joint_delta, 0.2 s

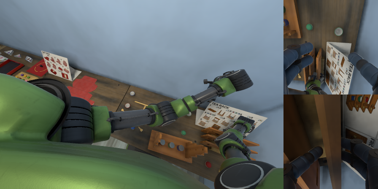R joints 43 35 38 -31 -93 -30, 448 -661 878, 9 -26 -96, 99 -4 11, 24, tips 0 -21 146, 12 20 147, -12 20 146. L joints -52 52 66 -28 -91 -139, 542 -287 1224, -3 0 -100, 100 -6 -3, 56, tips 0 37 146, 12 -36 146, -12 -36 147. Torso joints 780. Base. Camera 98 18 1770, 48 17 -86, 33 -94 0

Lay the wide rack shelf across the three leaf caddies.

R501500503500498498501t500500500i500500500m500500500 L500500500500500500501t500500500i500500500m500500500 B500500500
